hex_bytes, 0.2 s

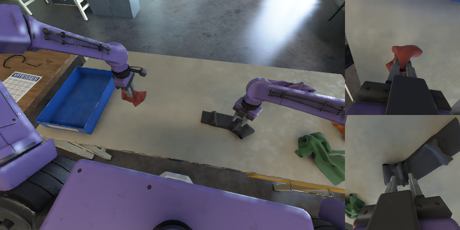R 328 576 297, 8 99 -9, -67 12 73, 34. L -205 509 417, 0 100 0, 23 0 97, 20. Base. Head 12 60. Camera 1466, 0 87 50, 100 0 0

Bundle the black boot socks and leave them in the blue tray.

83187D7A07C67FA750A479DC8347CF80C7F97EEDE3800800800800800
